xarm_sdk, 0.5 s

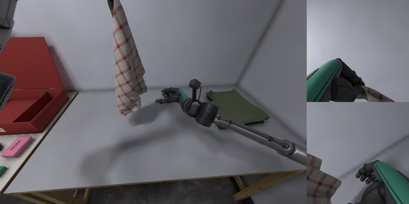R 587 -37 195, 37 87 -34, 92 -40 -3, 60, tips 15 9 125, 21 84 125, 4 84 126, -13 85 122, -28 86 109. L 622 123 553, 61 6 -79, -78 -8 -62, 0, tips 16 -42 124, 22 -51 126, 4 -44 124, -12 -47 122, -28 -49 109. Base. Head 0 30. Camera 163 0 511, 77 0 -64, 0 -100 0
right.set_servo_cartesian([586.6, -37.0, 194.6, -175.7, -69.9, 62.5])
right.set_gripper_position(534)
right.move_thumb(15.0, 8.9, 124.7)
right.move_index(20.8, 84.3, 125.3)
right.move_middle(3.9, 84.1, 125.6)
right.move_ring(-12.9, 84.9, 121.7)
right.move_little(-27.7, 86.5, 109.4)
left.set_servo_cartesian([621.9, 123.2, 552.7, -141.9, -0.2, -84.0])
left.set_gripper_position(0)
left.move_thumb(16.3, -41.7, 124.3)
left.move_index(21.8, -51.0, 125.9)
left.move_middle(3.8, -44.1, 124.2)
left.move_ring(-12.4, -46.6, 121.9)
left.move_little(-27.9, -49.0, 109.5)
base.move(0.0, 0.0, 0.0)
head.move(0.1, 30.1)

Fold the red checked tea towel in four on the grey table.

right.set_servo_cartesian([610.8, -32.8, 205.6, -175.2, -71.4, 79.3])
right.set_gripper_position(537)
right.move_thumb(14.8, 8.3, 124.5)
right.move_index(20.7, 85.0, 125.0)
right.move_middle(4.0, 84.4, 125.2)
right.move_little(-27.6, 86.6, 109.4)
left.set_servo_cartesian([621.9, 123.3, 552.9, -141.9, -0.2, -84.0])
left.move_thumb(21.4, -83.4, 97.8)
left.move_index(18.0, -23.7, 111.4)
left.move_middle(5.7, -34.4, 118.2)
left.move_little(-27.8, -49.8, 109.4)
base.move(-0.1, 0.0, 0.0)
head.move(0.0, 29.9)
